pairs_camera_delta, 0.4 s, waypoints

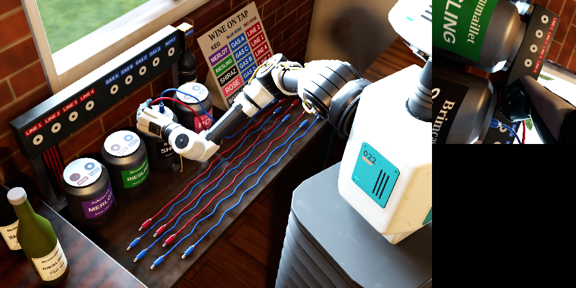R -204 -98 1441, -12 -54 84, -98 -7 -19, 0, tips 14 42 123, 26 52 126, 4 46 124, -12 47 121, -28 49 109. Base. Camera 1187, 1 -69 -72

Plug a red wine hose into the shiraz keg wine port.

position x=+0 y=+0 z=-1 rotation rx=-0.1 ry=+0.4 rz=-0.2 grip=+6 thumb thumb_x=+1 thumb_y=-10 thumb_z=+1 index index_x=-4 index_y=+11 index_z=+0 middle middle_x=-1 middle_y=+15 middle_z=+1 ring ring_x=+0 ring_y=+13 ring_z=+0 little little_x=-1 little_y=+17 little_z=+0 | base forward=+0 left=+0 turn_left=+0.0
